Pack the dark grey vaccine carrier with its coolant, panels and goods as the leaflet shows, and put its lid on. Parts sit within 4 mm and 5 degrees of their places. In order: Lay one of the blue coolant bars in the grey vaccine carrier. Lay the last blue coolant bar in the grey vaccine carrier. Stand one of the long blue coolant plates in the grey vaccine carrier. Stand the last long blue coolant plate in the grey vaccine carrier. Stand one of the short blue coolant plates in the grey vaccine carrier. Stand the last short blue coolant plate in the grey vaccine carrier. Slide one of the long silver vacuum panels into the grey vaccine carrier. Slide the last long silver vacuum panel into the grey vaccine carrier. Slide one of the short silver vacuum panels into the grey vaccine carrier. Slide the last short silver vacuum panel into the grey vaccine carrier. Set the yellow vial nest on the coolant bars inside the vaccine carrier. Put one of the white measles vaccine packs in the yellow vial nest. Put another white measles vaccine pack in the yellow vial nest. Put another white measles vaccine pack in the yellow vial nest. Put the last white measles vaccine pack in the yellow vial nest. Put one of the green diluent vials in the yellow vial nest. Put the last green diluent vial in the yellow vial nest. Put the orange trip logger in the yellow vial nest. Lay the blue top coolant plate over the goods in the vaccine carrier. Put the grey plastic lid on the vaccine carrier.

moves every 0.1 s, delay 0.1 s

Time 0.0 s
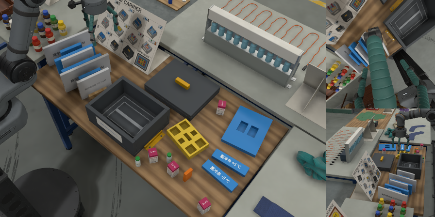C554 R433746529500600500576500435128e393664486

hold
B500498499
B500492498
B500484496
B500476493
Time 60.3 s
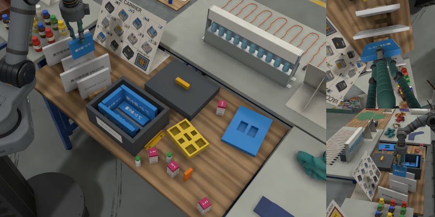C554 R408769541500600501463501407031e389667490

R537502458499497500500
R537503458499497500500
R536502458499497500500
R536502458500498500500e518496479
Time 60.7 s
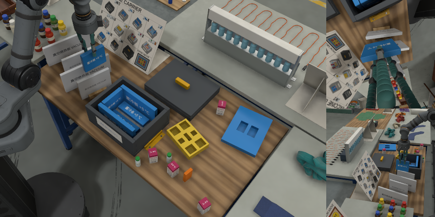C554 R424770522500600501468500405031e398664480

R536502458500498500500
R536502458499497500500
R537502458499497499500
R537503458500497499500
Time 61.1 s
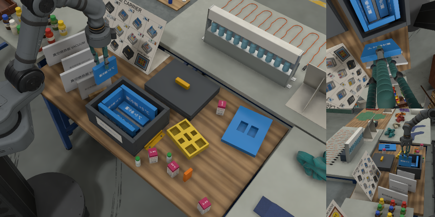C554 R440771504500600501471500404031e406663470

R536502458500497500500
R536502458499498500500
R537502459499498500500
R537502459500497499500
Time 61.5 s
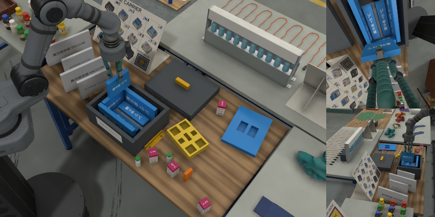C554 R456773486500600500475500403031e417664461

R536502458500497499500
R536502458500498499500
R534502461500498500500
R531502465500498500500
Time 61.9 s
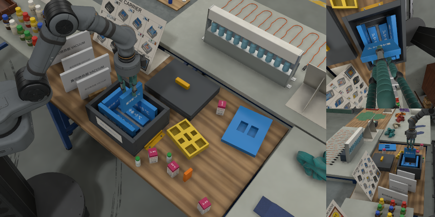C554 R471774468500600501479501402031e427667450

R524501474499498499500
R515500483
R506499493
R501499498
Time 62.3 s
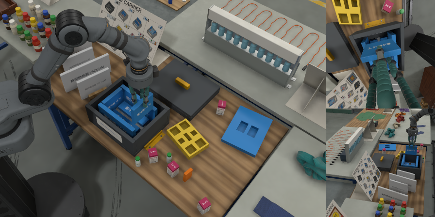C554 R480775458500600500481500402031e432669446

hold
hold
R500504500
R500510500
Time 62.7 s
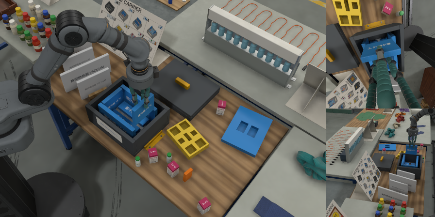C554 R480775458500600500481500402031e432669446

R499512500
R499511501
R499512501
R500515500
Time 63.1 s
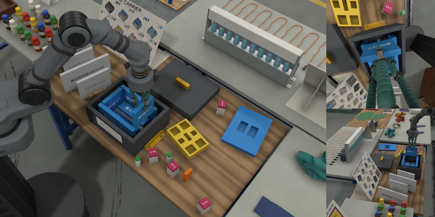C554 R480780458500600500481500402031e435671447

R500521500
R500526500
R500529500
R500529499
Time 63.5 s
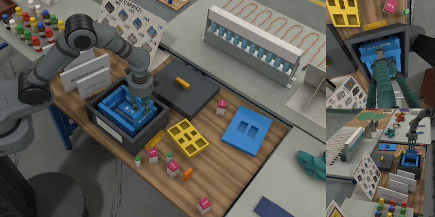C554 R480790458500600500481500402031e440676448

R500527499
R499524500
R499518500
R500512500
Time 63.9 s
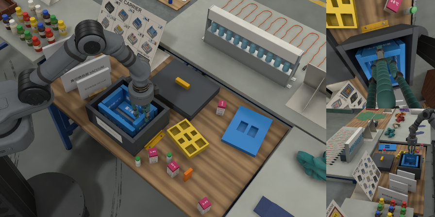C554 R480802458500600500481500402031e445682449

R500508500
R500506500
R500503500
hold
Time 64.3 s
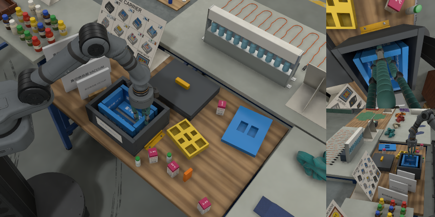C554 R480805458500600500481500402031e446684450

hold
R500501500500499500510
R500501500500499500504
R500497500
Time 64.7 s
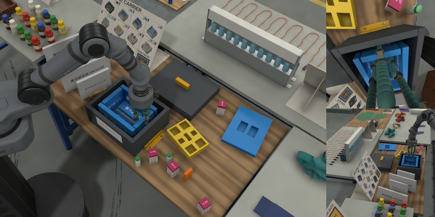C554 R480806458500600500482500402036e446684450

R500488500
R499481501
R499477501
R493476507500499500500
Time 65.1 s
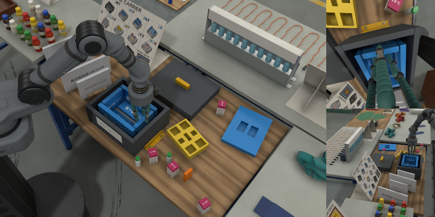C554 R480799458501600500482500402035e443680449

R483477517500495501500
R472483529500491501500
R466492536500489500500
R463498539500489500500
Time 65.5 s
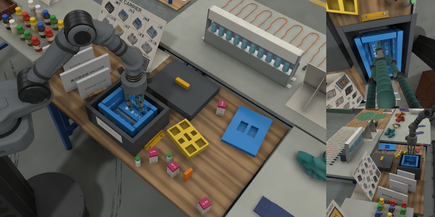C554 R470791469501600500493500400035e433673455

R462500539500489501500
R462499539500488501500
R462499539500488500500
R462499538500488500500
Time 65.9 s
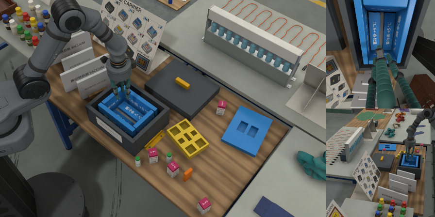C554 R453791486501600500510500401035e423670467

R462499539500488501500
R463500539500489501500
R463500539501489501500
R462499538501488500500
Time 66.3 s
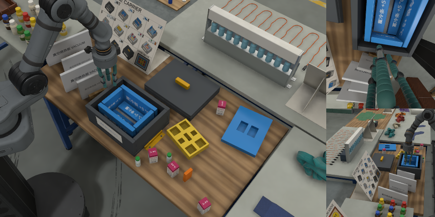C554 R437791503500600500527500404035e413669478

R462499538500488500500
R462499539500489500500
R463499539501489501500
R464499538501489501500
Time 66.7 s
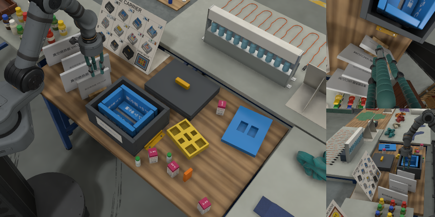C554 R421790520500600500544500410035e401670488

R465499535500489500500
R471500530500491500500
R479500522501493500500
R488500513501496501500
